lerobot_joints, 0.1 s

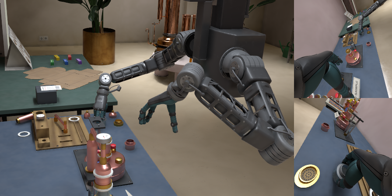R joints -10 60 -5 89 96 -59 -73, 418 -448 24, 0 -1 -100, 50 87 0, 40, tips 15 19 124, 23 73 125, 6 74 125, -10 41 57. L joints 4 57 16 131 89 -91 -18, 390 300 332, 0 0 -100, -58 82 0, 96, tips 15 12 123, 21 -106 124, 4 -106 125, -13 -107 122. Torso joints 348. Base. Camera 839 1360 851, -33 -88 -35, -94 33 5
{"right_j1.pos": -9.7, "right_j2.pos": 59.8, "right_j3.pos": -5.2, "right_j4.pos": 88.6, "right_j5.pos": 95.9, "right_j6.pos": -59.3, "right_j7.pos": -73.3, "right_grip.pos": 41, "right_thumb_x.pos": 15.2, "right_thumb_y.pos": 19.0, "right_thumb_z.pos": 124.3, "right_index_x.pos": 23.3, "right_index_y.pos": 73.3, "right_index_z.pos": 125.3, "right_middle_x.pos": 6.2, "right_middle_y.pos": 73.8, "right_middle_z.pos": 125.3, "right_ring_x.pos": -9.9, "right_ring_y.pos": 41.3, "right_ring_z.pos": 57.4, "left_j1.pos": 4.1, "left_j2.pos": 57.3, "left_j3.pos": 16.3, "left_j4.pos": 131.1, "left_j5.pos": 88.6, "left_j6.pos": -90.5, "left_j7.pos": -17.7, "left_grip.pos": 100, "left_thumb_x.pos": 15.1, "left_thumb_y.pos": 12.0, "left_thumb_z.pos": 123.1, "left_index_x.pos": 21.1, "left_index_y.pos": -105.7, "left_index_z.pos": 124.2, "left_middle_x.pos": 4.0, "left_middle_y.pos": -106.2, "left_middle_z.pos": 125.3, "left_ring_x.pos": -12.5, "left_ring_y.pos": -106.9, "left_ring_z.pos": 121.5, "t1.pos": 348.2, "forward.pos": 0.0, "left.pos": 0.0, "turn_left.pos": 0.0}

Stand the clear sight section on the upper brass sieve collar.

{"right_j1.pos": -10.5, "right_j2.pos": 60.7, "right_j3.pos": -4.3, "right_j4.pos": 89.6, "right_j5.pos": 96.4, "right_j6.pos": -59.5, "right_j7.pos": -72.7, "right_grip.pos": 26, "right_thumb_x.pos": 16.3, "right_thumb_y.pos": 36.2, "right_thumb_z.pos": 121.1, "right_index_x.pos": 22.4, "right_index_y.pos": 64.2, "right_index_z.pos": 123.4, "right_middle_x.pos": 5.9, "right_middle_y.pos": 64.5, "right_middle_z.pos": 122.2, "right_ring_x.pos": -9.8, "right_ring_y.pos": 41.5, "right_ring_z.pos": 56.9, "left_j1.pos": 4.1, "left_j2.pos": 57.3, "left_j3.pos": 16.3, "left_j4.pos": 131.1, "left_j5.pos": 88.6, "left_j6.pos": -90.5, "left_j7.pos": -17.7, "left_grip.pos": 100, "left_thumb_x.pos": 15.0, "left_thumb_y.pos": 12.0, "left_thumb_z.pos": 123.1, "left_index_x.pos": 21.1, "left_index_y.pos": -105.6, "left_index_z.pos": 124.2, "left_middle_x.pos": 4.0, "left_middle_y.pos": -106.2, "left_middle_z.pos": 125.3, "left_ring_x.pos": -12.6, "left_ring_y.pos": -106.9, "left_ring_z.pos": 121.5, "t1.pos": 348.2, "forward.pos": 0.0, "left.pos": 0.0, "turn_left.pos": 0.0}
